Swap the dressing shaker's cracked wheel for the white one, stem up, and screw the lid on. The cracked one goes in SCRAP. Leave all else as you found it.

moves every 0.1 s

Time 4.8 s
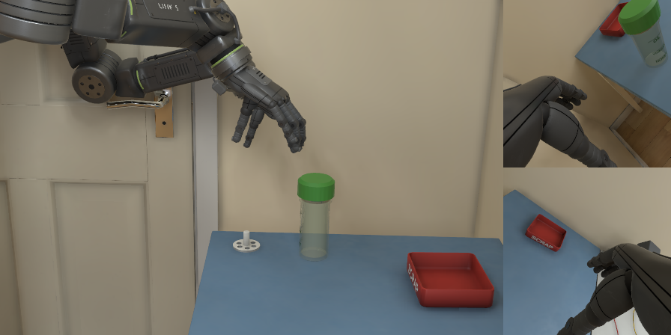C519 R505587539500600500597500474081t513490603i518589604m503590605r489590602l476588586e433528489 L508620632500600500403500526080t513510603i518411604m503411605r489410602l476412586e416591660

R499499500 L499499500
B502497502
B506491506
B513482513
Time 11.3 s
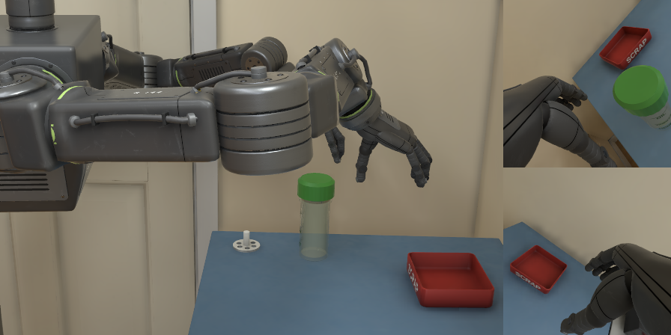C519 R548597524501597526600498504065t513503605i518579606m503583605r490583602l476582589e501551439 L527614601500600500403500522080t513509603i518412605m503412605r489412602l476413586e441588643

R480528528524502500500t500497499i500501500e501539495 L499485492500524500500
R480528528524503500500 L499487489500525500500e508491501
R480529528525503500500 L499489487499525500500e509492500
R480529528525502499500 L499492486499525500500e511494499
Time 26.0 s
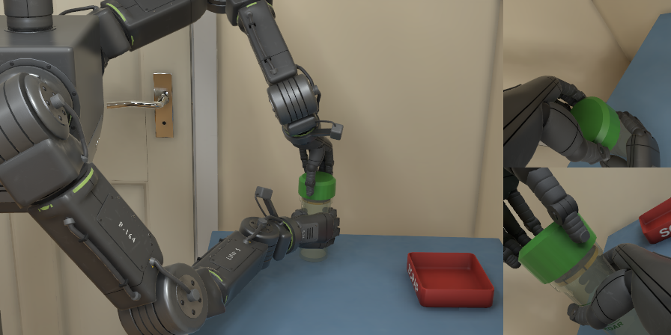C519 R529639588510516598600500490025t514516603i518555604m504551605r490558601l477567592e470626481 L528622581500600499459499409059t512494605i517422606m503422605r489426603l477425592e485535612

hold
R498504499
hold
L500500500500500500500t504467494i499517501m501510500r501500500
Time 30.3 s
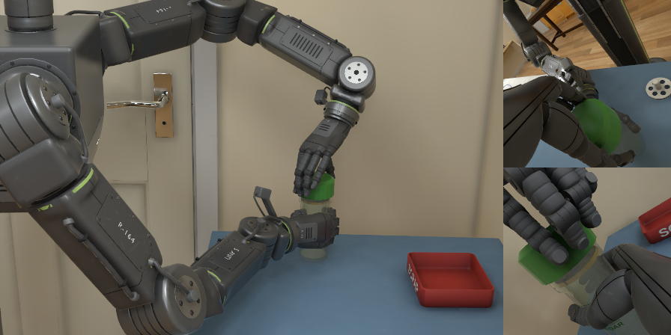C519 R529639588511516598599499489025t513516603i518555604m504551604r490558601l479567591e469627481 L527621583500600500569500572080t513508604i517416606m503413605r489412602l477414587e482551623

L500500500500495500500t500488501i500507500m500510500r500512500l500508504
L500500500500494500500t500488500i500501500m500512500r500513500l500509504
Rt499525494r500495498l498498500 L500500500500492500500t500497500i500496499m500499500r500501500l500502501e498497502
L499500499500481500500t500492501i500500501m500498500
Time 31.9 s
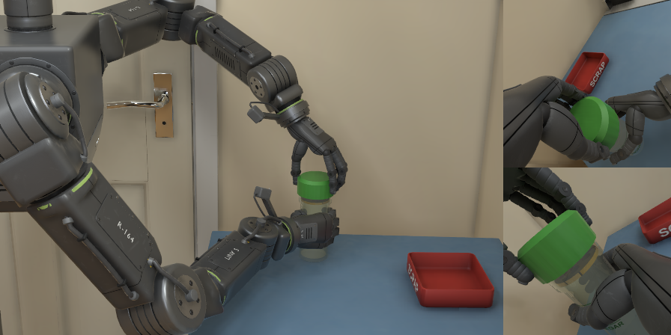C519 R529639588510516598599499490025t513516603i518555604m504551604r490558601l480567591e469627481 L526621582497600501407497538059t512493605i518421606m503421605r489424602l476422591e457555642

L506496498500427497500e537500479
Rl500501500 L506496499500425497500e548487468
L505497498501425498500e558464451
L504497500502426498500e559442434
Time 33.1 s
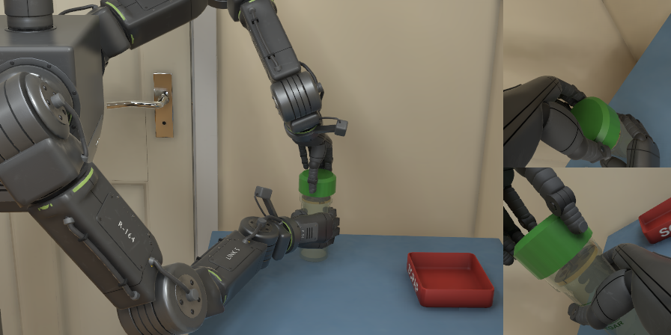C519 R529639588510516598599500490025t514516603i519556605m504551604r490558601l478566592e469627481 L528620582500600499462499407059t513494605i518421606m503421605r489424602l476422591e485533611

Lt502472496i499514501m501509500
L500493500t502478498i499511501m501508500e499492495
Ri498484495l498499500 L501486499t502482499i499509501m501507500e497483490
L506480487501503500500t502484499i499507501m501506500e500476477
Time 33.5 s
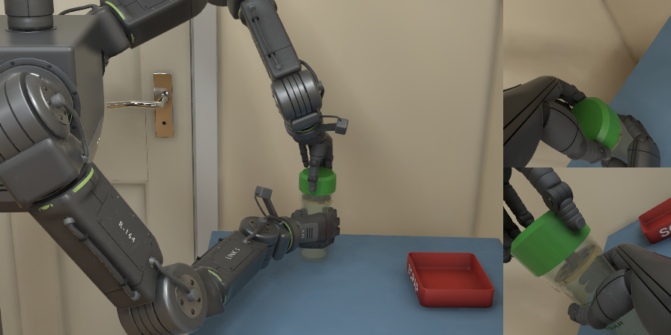C519 R529639588510516598599499490024t514516603i518555604m504551604r490558601l479567592e469627481 L529619582500600500463500407060t513494606i517421606m503421605r489424602l476422591e484531610

Rl501500500 L512480472501507500500t501486499i499506500m501505500e504476467
L519491456501512501500t500488499e514489458
L523507445501515501500t499489500i499506501m501504500e521505455
Ri499485496l498499500 L526521440500517501500t499490500i499505501e526519454
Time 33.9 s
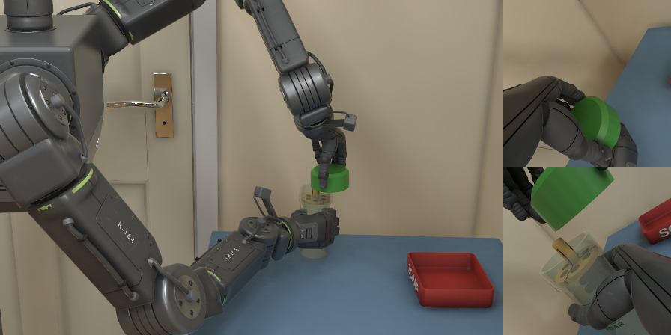C519 R529639588511516598599499489024t513516603i517555604m504551604r490558601l479567592e469627481 L534615570500600501453501412060t514494605i517421606m503421605r489424602l476422591e487526598

L526531440500518500500e527532458
Rl501500500 L523541445500519500500t500489499i499506500m501506500r500502500l500502501e525539461
L520550452500519500500e523548469
L514559464500519500500e519555481
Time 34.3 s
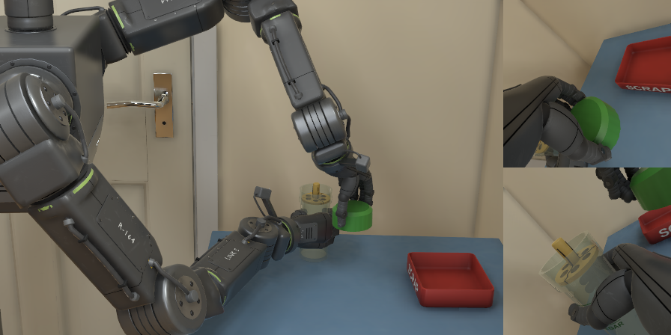C519 R529639588511516598599499489025t513516603i517555604m504551604r490558601l479568592e469627481 L542627553499600501436501423061t513495605i517421606m504421606r489425602l476424591e496537585

Rl498499500 L509565476499519500500e515563494
L504562488499515499500e509560505
L501554495499511499500e505555508
Rl502499500 L500541499e501543507
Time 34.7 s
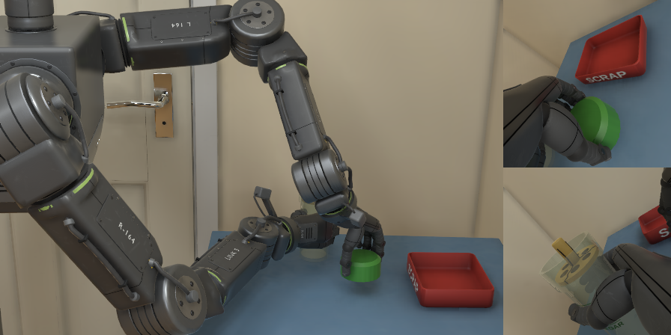C519 R529639588511516598599499489025t513516603i517555604m504551604r490558601l477567592e469627481 L544644546499600501425500434061t513495605i517421606m504421606r489425602l476424592e500555584

L499529501e500533506
L499517502e500521503
L499509501t499489500i500505501m501505500e499510503
Rl498499500 Le500505500
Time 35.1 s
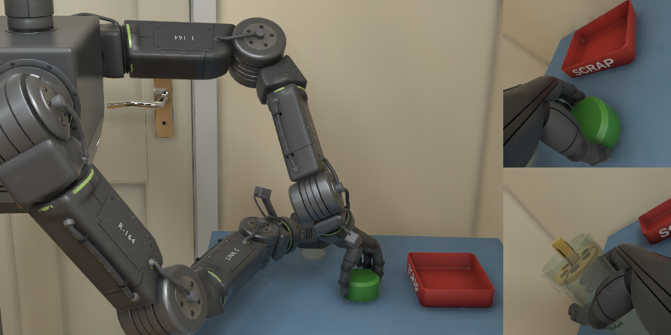C519 R529639588511516598599499489025t513516603i517555604m504551604r490558601l479567591e469627481 L544653546500600501422500437061t513495605i517421606m504421606r489425602l476424592e500563585

hold
Rt498524495l501500500
hold
L499501501500501500500t501491500i499504500m500504500
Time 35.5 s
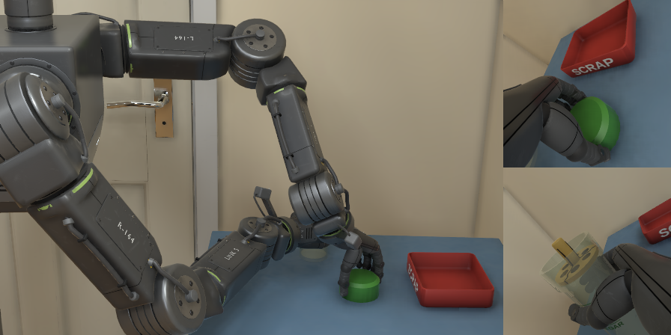C519 R529639588511516598599499489025t513516603i517555604m504551604r490558601l479567591e469627481 L544653546500600501422500437061t512495605i518421606m504421606r489425602l476424592e500563585

Rt499525494l498498500 L499501501500503500500t500497500i500501500m500501500
L499500501501505500500t500501500i500499500m500499500r500499500e499505506
Rm499495498l501500500 L500499500500505500500t500501500i500499500m500499500l500499500
Rl502499500 L500495500500503500500t500502500i500498500m500498500r500497500l500498499
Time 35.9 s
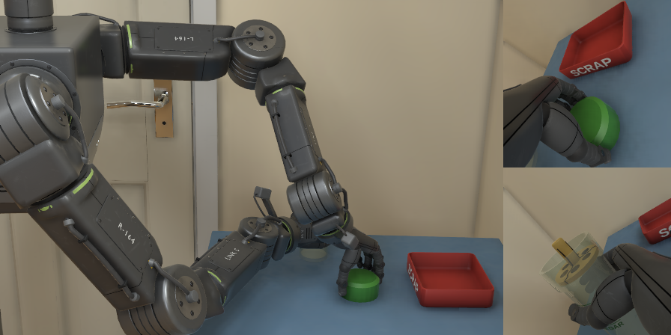C519 R529639588511516598599499489025t513516603i517555604m504551604r490558601l478567591e469627481 L544653547500600501419500441064t512497605i518420606m504420605r489425602l476424591e499564587

L501481501t500502500i500498500m500498500r500497500l500497499
Ri500484496l498498500 L503466502t500504500i500496500m500496500r500496500l500495498
Rl501500500 L502468502t500507500m500498500r500493500l500492497
L501479501i499500500
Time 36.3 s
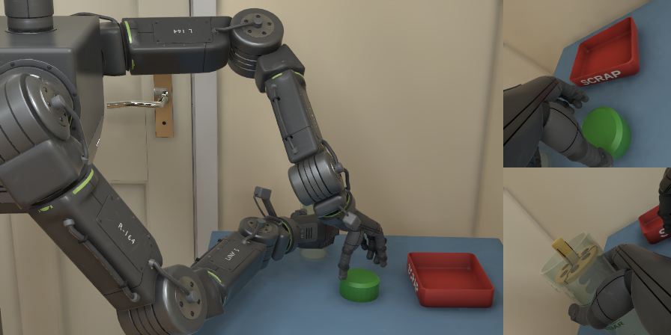C519 R529639588511516598599499489025t513516603i518556605m503552604r490558601l478567591e469627481 L545646547500600501419501441072t512501605i518415606m504417605r489420602l477420590e499560590

Lt501504500i500502500
Ri499483495l498498501
hold
Rl501501500 Li500499500
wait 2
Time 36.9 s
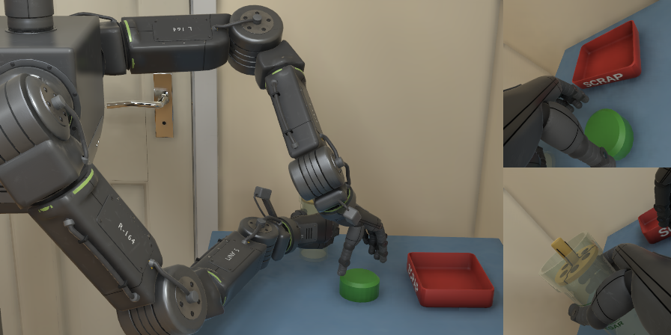C519 R529639588511516598599500489025t513516603i518555604m503552604r490559601l478568592e469627481 L545644547500600501419500441075t513505605i518416606m504417605r489416602l477416588e499558590

Ri498484495l498499500 L500500501
hold
hold
Rl502500500
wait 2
Ri499485496l498499500 L499493500500502500500t500496500i500504500m500504500r500505500l500502501
L499485501500504500500t500490500i500509500m500510500r500511500l500507503e498487505
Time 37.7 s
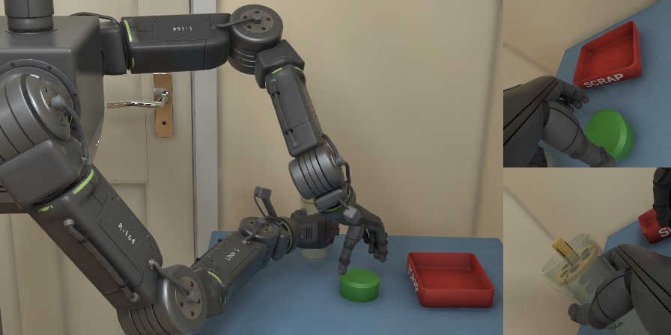C519 R529639588511516598599499489025t513516603i518555604m503552604r490558601l478567592e469627481 L545643547500600501418501442070t513503605i518419606m504419605r489419602l477417589e499558591

L499470502500507500500t500490500i500510500m500512500r500512500l500508503e496476509
Rr499495499l502500500 L497457505500511500500t500491499i500509499m500512499r500512500l500509502e491466519
L492448514500514500500t500491500i500509500m500512500r500512500l500510501e484461532
L487445525500516500500t500490500i500510500m500511500r500510500l500513500e476460544
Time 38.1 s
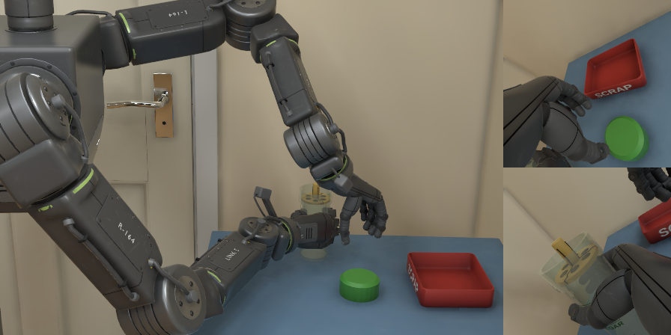C519 R529639588511516598599499489025t513516603i518555604m503552604r490559601l479568592e469627481 L544630550500600501412501452044t513490605i518432606m504434605r489435602l477430592e496549596

Rl498499500 L481450538500517501500t500490500i500510500m500505500r500505500l500506500e467464556
L476458548500518501500t500497500i500506500m500504500r500503500l500505500e458471564
L472468555499518501500t500497500i500503500e450486571
Rt498524495l503500500 L469475558499517501500i500503500e442501574
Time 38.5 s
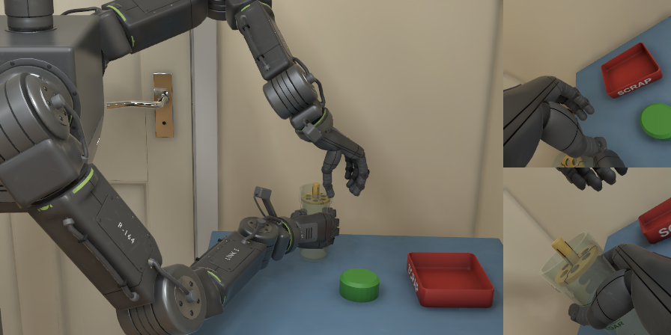C519 R529639588511516598599499489025t513516603i518555604m503552604r489559601l477567592e469627481 L536616565500600501404500470031t513484605i518439606m504440605r489439602l477437592e484539615

L470483557499517501500t500492499i500505499m500502500e438516571
Rl499498500 L472492553500515500500t500498500i500501500m499500500e438527563
L480502538500512500500i500498500m500499500e454528543
L488510523500508500500m500499500e472524525
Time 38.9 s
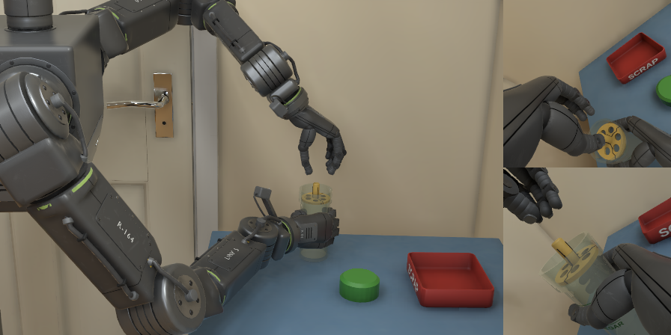C519 R529639588511516598599499489025t513516603i518555604m503552604r489558601l477567592e469627481 L529614580500600500401500485026t513480605i518441605m503440605r489439602l477438592e465545636

Rt498525494i499484495r500494498l503499500 L495510509500505500500t500501500
L498506503
hold
Rt499525494i499485496l498499500
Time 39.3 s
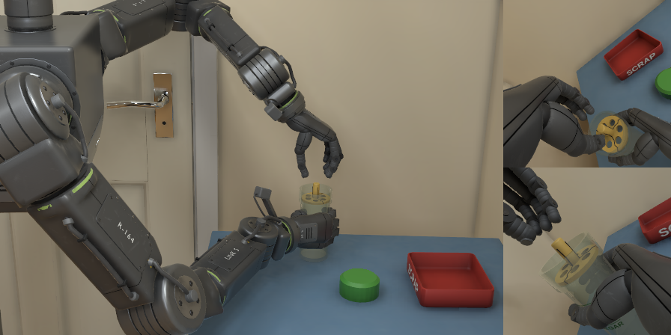C519 R529639588511516598599499489025t513516603i518555604m503551604r489558601l479567592e469627481 L528616582500600500401500489028t513481605i518440606m504440605r489439602l477438592e462549639

hold
hold
Rt498524495m501495498l503499500
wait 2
Rt499525494l498498500 L500500498
hold
Rt498525494l502500500
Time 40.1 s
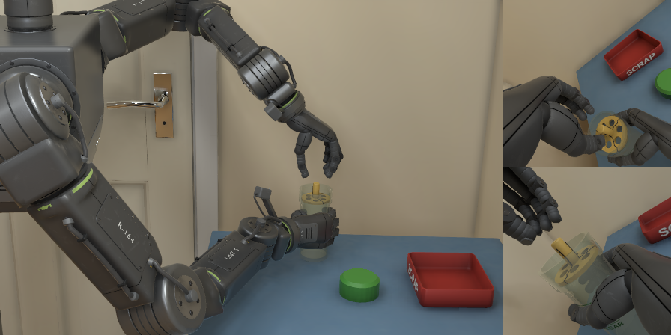C519 R529639588511516598599500489025t513516603i519555604m504551604r490558601l478567591e469627481 L528616582500600500401500489028t513481605i518440606m504440605r489439602l477438592e462549639

hold
L500499500
Rl498498500
L500501500t500496500i500503500m500503500r500503500l500503500
L500507500501500500500t500494500i500506500m500505500r500505500l500505500
Ri498484495l503499500 L499514500m500505500r500505500l500505500
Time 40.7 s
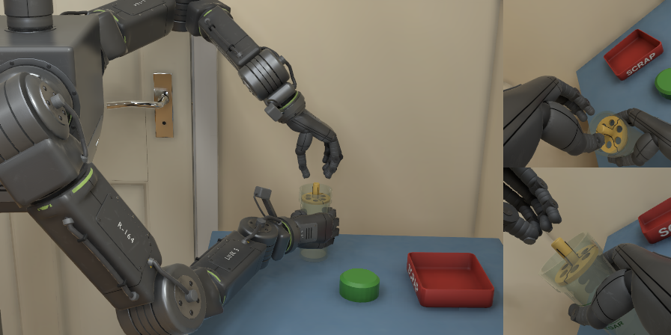C519 R529639588511516598599500489025t513516603i519555604m504551604r489558601l478567591e469627481 L528617582500600500401500489023t513478605i518442606m504442605r489442602l476440592e462549639

L499517500t500495500i500506500m500505500r500505500l500505500
L499516500t500495500i500506500m500505500r500505500l500505500
Ri499485496r501494498l498498500 Lt500495500i500506500m500505500r500505500l500505500
Lt500495500i500506500m500505500r500505500l501505500
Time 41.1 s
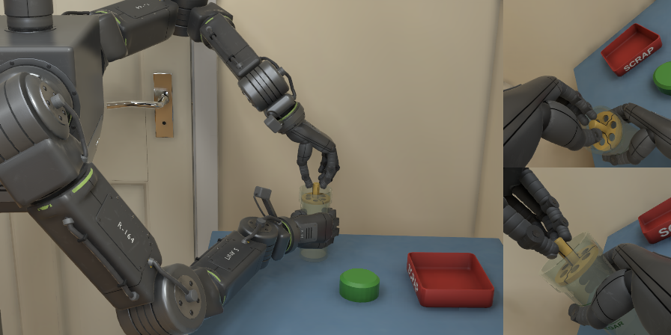C519 R529639588511516598599499489025t513516603i518555604m504551604r490558601l479567591e469627481 L528621582500600500401500489010t513472605i518450606m504448605r489448602l476446592e464551638

Rl502500500 L500502499t500495500i500506500m500505500r500505500l501505500
Lt500500499i500501500m500505500r500505500l500505500
Lt500500499i500501499m500506500r500505500l500505500
Rt499524494i499484495r500495498l498499501 Lt500498499i500502499m500504500r500506500l500505500
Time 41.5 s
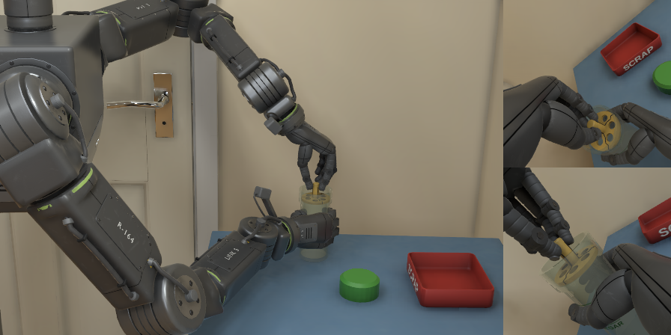C519 R529639588511516598599499489025t513516603i518555604m504551604r490558601l480567591e469627481 L528622582500600500401500489006t512472605i518451606m504454606r489454602l477453592e464551638

Lt501491498i499507498m500500499r500506500l500506500
L500499500t501489497i499507498
Rt498524495l503502499 L500496500
L500491500t501491498i500507498m500501499
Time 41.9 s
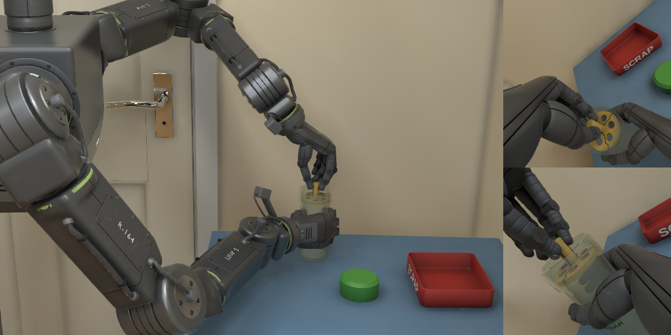C519 R529639588511516598599499489024t513517603i518555604m504551604r490559601l478568592e469627481 L528622582500600501401500489004t512470604i518452606m503454605r489460602l476458592e464551638

Rl498500500 L500484499m500502499
L501478498i499508498
L506471495500502500500
L515469490500504500500e506483493
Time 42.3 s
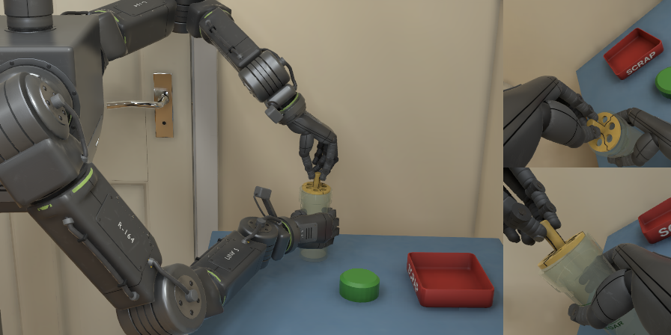C519 R529639588511516598599500489025t513516603i518555604m504551604r490559601l477568592e469627481 L528616582500600500401500490004t512470605i518452607m503454605r489460602l477458592e463549638

L529480483500506500500e521484482
L543495475500507500500t502491497i500509497
L552509470500507500500
L556518468500508500500t502490497m500502499
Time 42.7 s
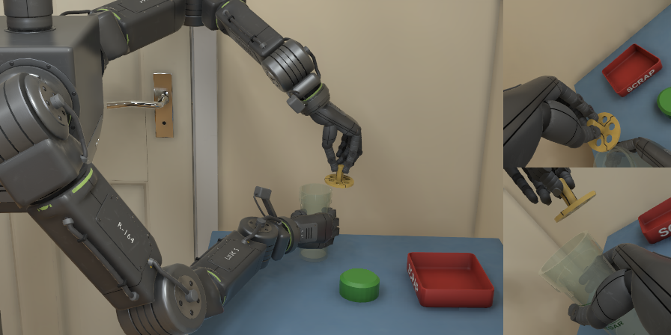C519 R529639588511516598599499489025t513516603i518555604m504551604r490559601l477568592e469627481 L540612576499600501400499496004t512470605i519452607m503454605r489460602l477459592e471545631

L556522467500508499500t502489497m500503499
L556524467500508499500e542515456
L556525467500508499500e539516453
L556525468500508499500i498510496
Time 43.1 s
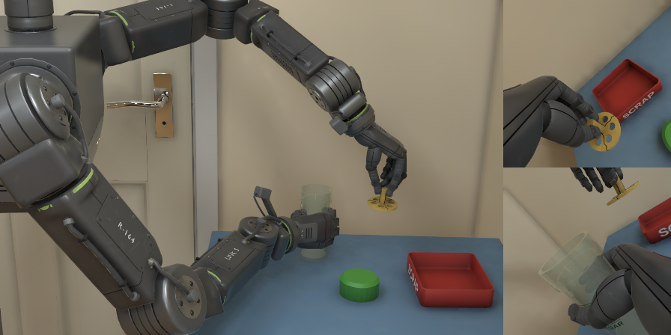C519 R529639588511516598599499489025t513516603i518555604m504551604r490559601l477568592e469627481 L558619565499600501400499505003t512469605i519452607m503455605r489460602l477459592e485549618

L555527468500508499500
L553529469499508499500
L546534473499508498500
L537537478500507498500
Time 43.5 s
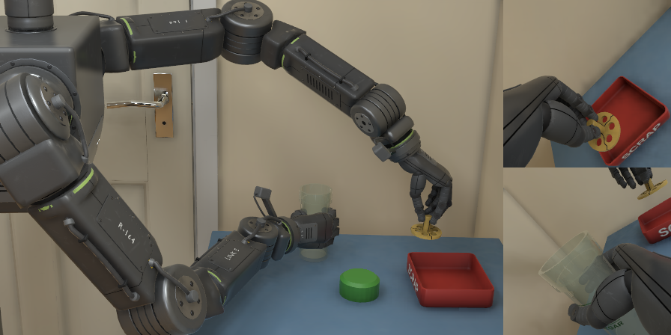C519 R529639588511516598599500489025t513516603i518555604m504551604r490559601l477568592e469627481 L575628556498600501401498514003t512470605i518452606m503455605r489460602l477459592e495558601

L524534486500505498500
L512527493500503499500
Rt499525494i498485496l500499500 L504517498500502499500
hold
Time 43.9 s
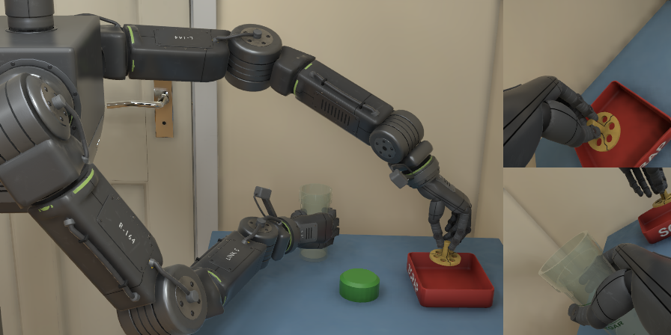C519 R529639588511516598599499489025t513516603i518555604m504551604r490559601l477568592e469627481 L581637552499600500402499519003t512470605i518452606m503455605r489460602l477459592e498567593

L500504500
Rl504500499
hold
hold
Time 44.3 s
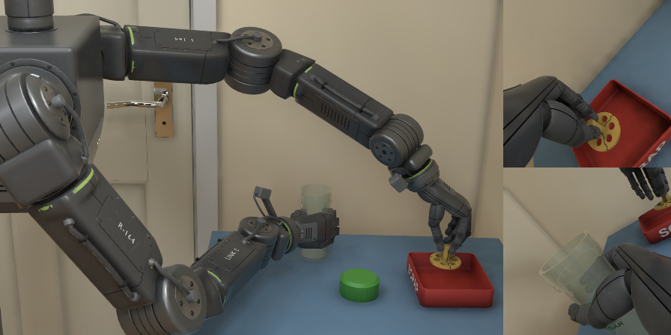C519 R529639588511516598599499489025t513516603i517556604m504552604r490559601l479568591e469627481 L581638552500600501402500519003t512470605i518452606m503455605r489460602l477459592e498568593

Rl498498501
hold
L499500500
Rt498524495l503501499
hold
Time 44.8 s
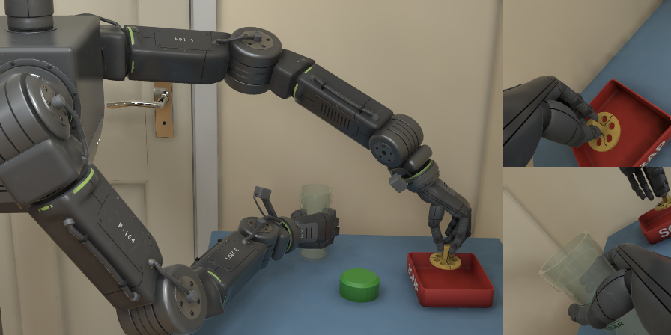C519 R529639588511516598599499489025t513516603i517556604m504551604r490559601l479568591e469627481 L581638552500600501402500519003t512470605i518452606m503455605r489460602l477459592e498568593

hold
Rt499525494l497498501 L499506500
L499513500m501501499e501506494
L499523500
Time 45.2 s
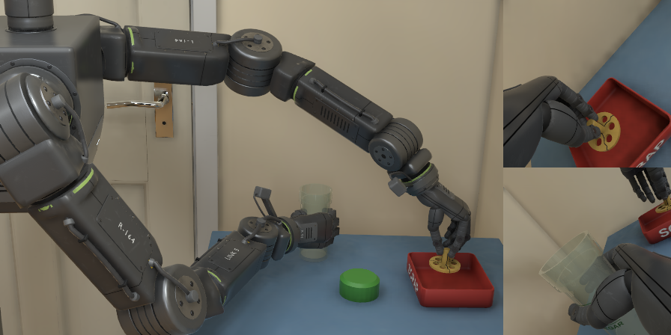C519 R529639588511516598599499489025t513516603i517556604m504551604r490559601l477567592e469627481 L581641552500600501402500519003t512470605i518452606m503455605r489460602l477459592e498569592

Rr499495499l503501499 L499530500
L499528500
L499522500
Rl498498501 L499513500
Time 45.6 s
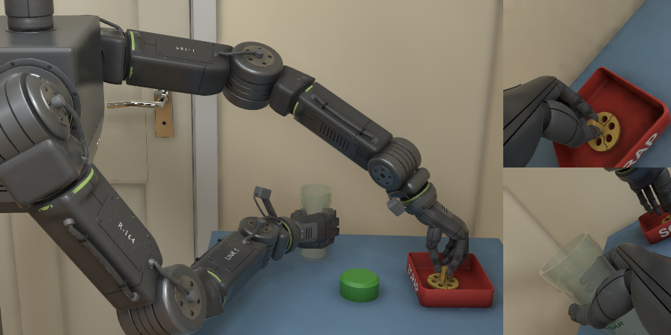C519 R529639588511516598599499489025t513516603i517556604m504552604r490559601l479568591e469627481 L581649552500600501402500519003t512470605i518452606m504454605r489460602l477459592e498574590

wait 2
Rt498524495r500494498l503501499
hold
Rt498525494i500484496l499499500
L499500500
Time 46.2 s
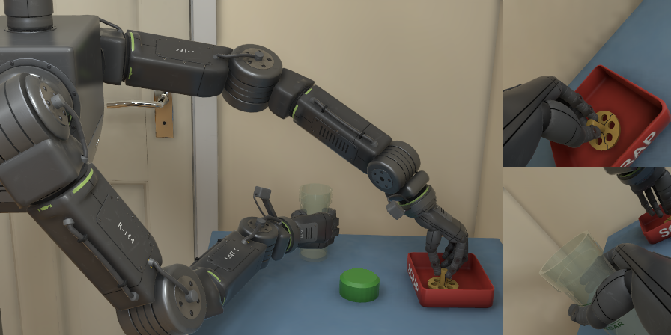C519 R529639588511516598599499489025t513516603i517556605m504552604r489559601l479567591e469627481 L581650552500600500402500519003t512470605i518452606m504454605r489460602l477459592e498575589

hold
Rt498524494i499483495l503500500
hold
Rt499524494l499498500 Lt503489496m500501500
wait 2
Rt498524495l503500500
Lt502490497i499509497
Ri499484495r501494498l499498500 L499500500500502500500t501495499i500504499
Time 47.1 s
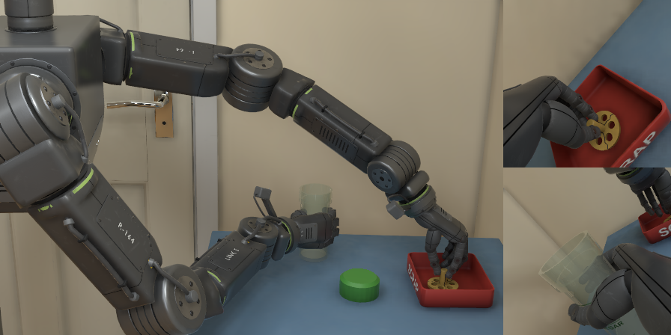C519 R529639588511516598599499489025t513516603i518555604m504552604r489559601l479567592e469627481 L581650552500600501402500519004t512470605i518452606m504454605r489460602l477459592e498575589

L500501500500504500500t500501500i500499500m500499500
L500500500500505500500r500499500l500499500
Rt498525494i498485496l503499500 L499498500t500502500i500498500m500498500r500498500l500498500
L499493500t500502500i500498500m500497500r500497500l500497500
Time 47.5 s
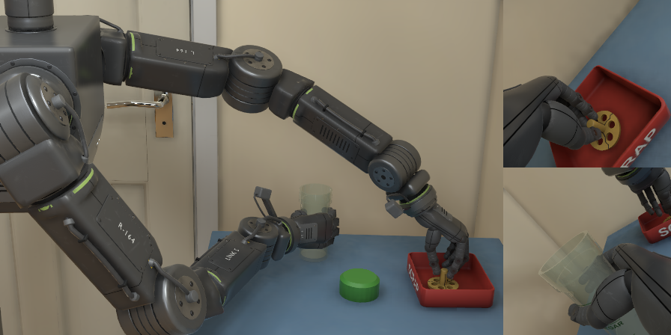C519 R529639588511516598599500489025t513516603i519555604m504551604r490558601l478567591e469627481 L581650552500600501403500524007t512472605i518450607m504453605r489459602l477458592e497575590

L499487500500501500500t500503500i500497500m500496500r500496500l500496500
Rt499525494r500495498l498498501 L499474500500501500500t500507500i499492499m500491500r500490500l500488500
L499459500t501509500i499490499m500488500r500482500l500484500
Rt498524495l502501500 L498444500500502500500m500491500e500467516
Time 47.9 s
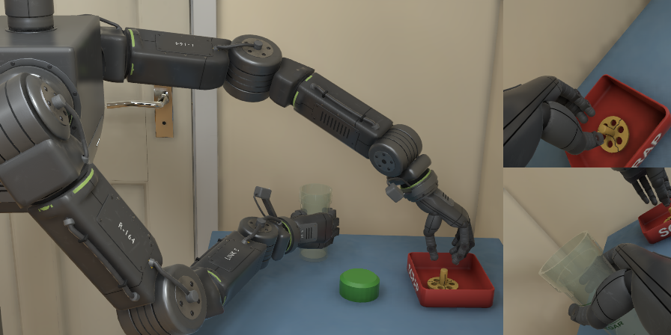C519 R529639588511516598599499489025t513516603i518555604m504551604r490559601l478567592e469627481 L581641552500600501403500525025t512480605i517442606m504442605r489445602l476444592e497571592

L497434501500502500500l500492500e498461518
Rt498524494r500495499l503502499 L489432504l500495500e492457525
Rt499525494l497500500 L477436510500502500500e486458535
L462450518500502501500e477461546
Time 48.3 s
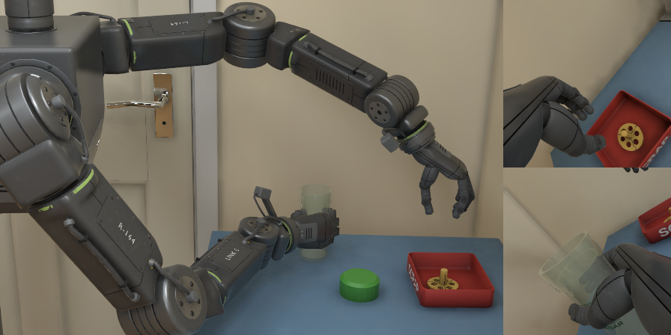C519 R529639588511516598599499489025t513517603i518556604m504551604r490559601l478568592e469627481 L577620554501600501404501527030t513482605i517439606m504440605r489439602l476437592e496558600

L448466524500503501500e471470553
Rl499498500 L439482529e464479557
L434493531499503501500e460486556
Rt498524495r500494498l504500500 L432500531
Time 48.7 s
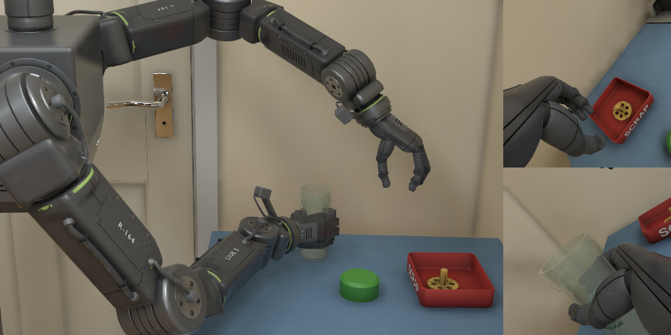C519 R529639588511516598599499489025t513516603i518556604m504551604r490559601l477567592e469627481 L559613563501600501404501529030t513482605i517439606m504440605r489439602l476437592e485549618

L431503531499502501500
L431503531500502501500
Rt499525494r500495498l498500500 L431503531500503501500
L431503531e442509541
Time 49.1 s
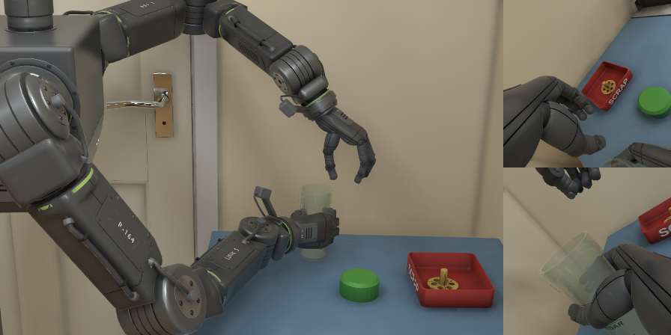C519 R529639588511516598599499489025t513516603i518556604m504551604r490559601l478568592e469627481 L537614574501600500405501532030t513482605i517439606m504440605r489439602l476437592e469550634

L432504531500503501500e437512538
Rm499495498l503501499 L432504530e432515534
Rl500498500 L432505530500502502500e426520530
L433509529500503502500
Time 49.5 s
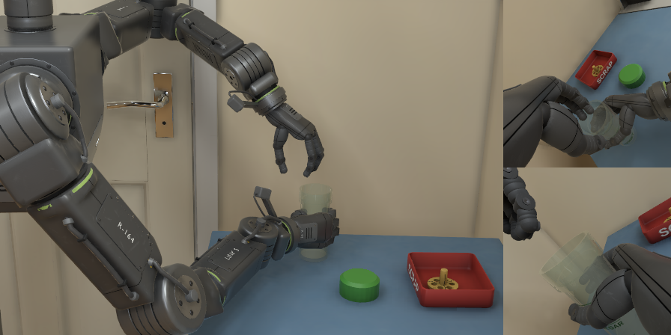C519 R529639588511516598599499489025t513517603i518556604m503552604r490559601l478568591e469627481 L515615584501600500406501534030t513482605i517439606m504440605r489439602l476437592e448554646

L435517528
Rt498524495l503500500 L444532524500503501500
L457547519
L471558512500502501500
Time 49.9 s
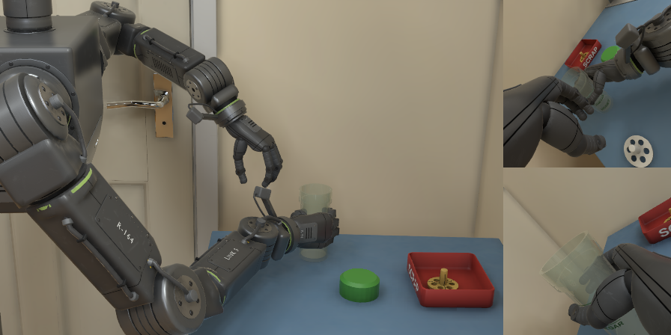C519 R529639588511516598599499489025t513516603i518556604m503552604r490559601l479568592e469627481 L500623591501600500407501536030t513482605i517439606m504440605r489439602l476437592e425564650

Rt499525494l497499500 L484562507500502501500
L492556503
L496543500
Rr500495499l504500500 L498527499
